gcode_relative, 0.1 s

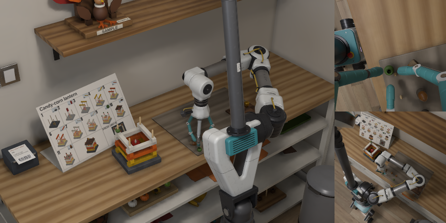R 352 -50 64, 1 0 -100, 76 -65 0, 30, tips 0 -21 199, 18 11 200, -18 11 199. Base. Camera -1100 1053 1482, 69 -45 -57, -54 -84 0

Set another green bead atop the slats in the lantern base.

G91 G1 X0.0 Y-0.3 Z-0.7
